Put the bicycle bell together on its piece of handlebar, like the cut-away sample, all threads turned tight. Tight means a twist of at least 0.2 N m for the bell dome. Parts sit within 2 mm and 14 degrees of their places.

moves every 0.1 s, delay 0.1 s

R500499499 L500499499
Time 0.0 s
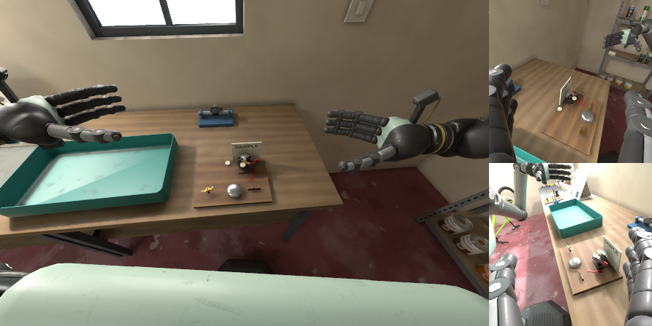C553 R552563310403517515517509598126t500425645i523574647m500574647r477574647e635594237 L433550317589516542544496410126t500576645i523426647m500426647r477426647e370601245 E503552

B501503502
B502511506
B505523511
B507534517
B509544523
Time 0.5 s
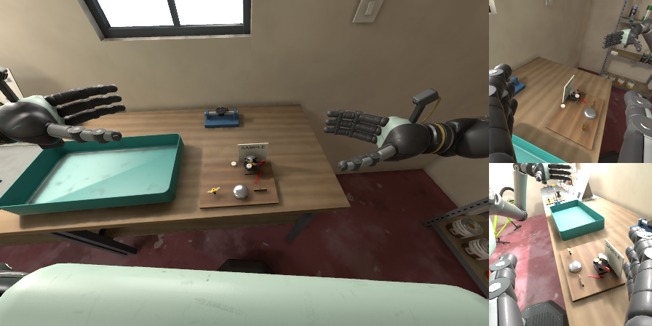C553 R551563310403517515517509598126t500425645i523574647m500574647r477574647e633594238 L432550317589516543544496410126t500576645i523426647m500426647r477426647e369601245 E503552

B510551527
B510557529
B511561532
B512562533
B512563533
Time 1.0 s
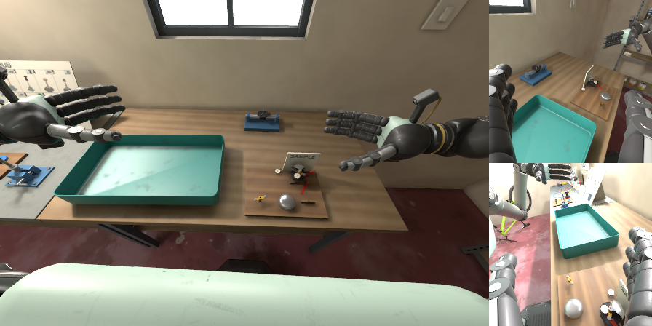C553 R552563310403517515517509598126t500425645i523574647m500574647r477574647e635594237 L433550317589516542544495410126t500576645i523426647m500426647r477426647e370601245 E503552

B511562532
B510557530
B509550526
B508542522
B507533517
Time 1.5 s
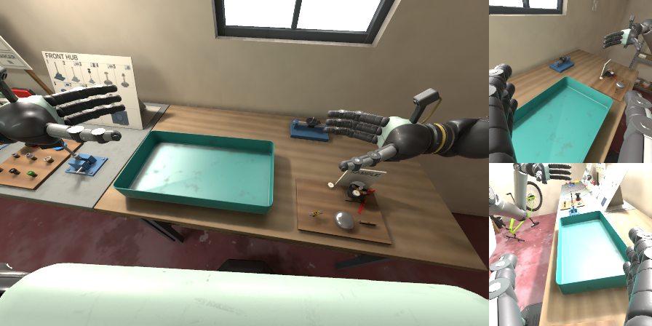C553 R552563310403518515517509598126t500425645i523574647m500574647r477574647e636594237 L433551317589516542544495410126t500576645i523426647m500426647r477426647e371601245 E503552

B505523512
B503511506
hold
hold
hold
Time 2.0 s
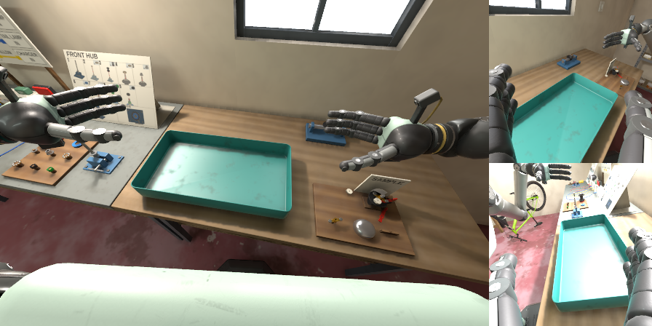C553 R552563310403517515517509598126t500425645i523574647m500574647r477574647e634594237 L433550317589516542543496410126t500576645i523426647m500426647r477426647e370601245 E503552

hold
hold
L499500499
hold
hold
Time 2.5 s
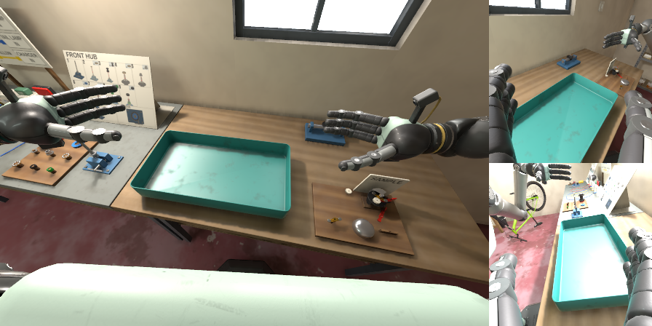C553 R552563310403517515517509598126t500425645i523574647m500574647r477574647e635594237 L433550317589516542544495410126t500576645i523426647m500426647r477426647e370601245 E503552

hold
hold
R500497499 L500497499
R500491499e500491500 L500491499e500491500
R500483499e500482500 L500483499e500483499
R500477498e500478501 L500477498e499478501
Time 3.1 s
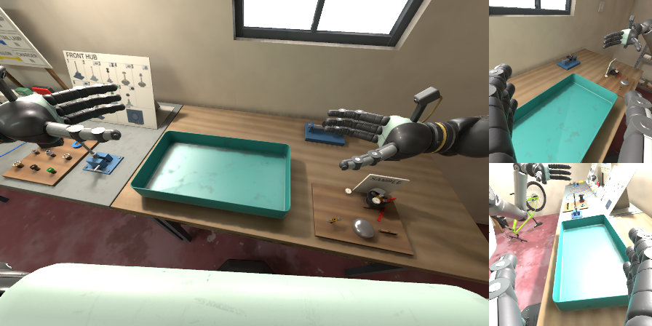C553 R552562310403517515517509598126t500425645i523574647m500574647r477574647e635592237 L433550317589516542544495410126t500576645i523426647m500426647r477426647e370599245 E503552

R500474498e501478503 L500474498e498476502
R500475499e501478502 L500475499e498477502
R500478499e501478501 L500478499e499479501
R500481499e500480500 L500480499e500480500
R500481499e500480500 L500480499e500480500
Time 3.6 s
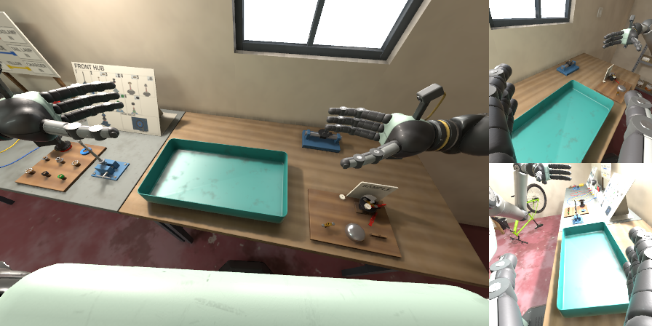C553 R552561310403517515517509598126t500425645i523574647m500574647r477574647e635592238 L432549317589516542544495410126t500576645i523426647m500426647r477426647e369598246 E503552

R500481499e500481500 L500481499e501481499
R500485499e499482498 L500486499e503484498
Re499489497 L500493498e503491498
hold
hold
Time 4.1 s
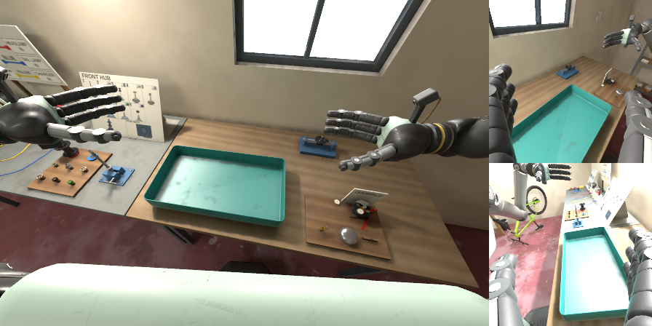C553 R552563310403517515517509598126t500425645i523574647m500574647r477574647e635594237 L432551317589516542544495410126t500576645i523426647m500426647r477426647e370601245 E503552

R501498499
hold
E499500
E484498
E456495
